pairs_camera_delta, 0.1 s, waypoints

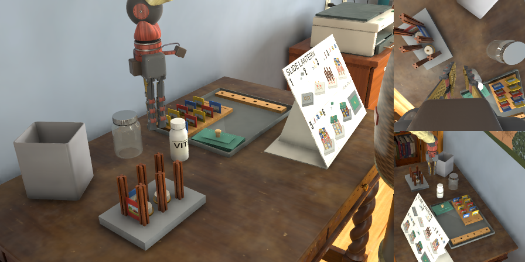R -108 -30 1070, 3 89 45, -45 -39 81, 20. Base. Camera 629, -3 -89 -45

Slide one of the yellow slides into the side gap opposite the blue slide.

position x=+26 y=-45 z=+87 rotation rx=+0.8 ry=+12.8 rz=+6.5 | base forward=+0 left=-1 turn_left=+0.0
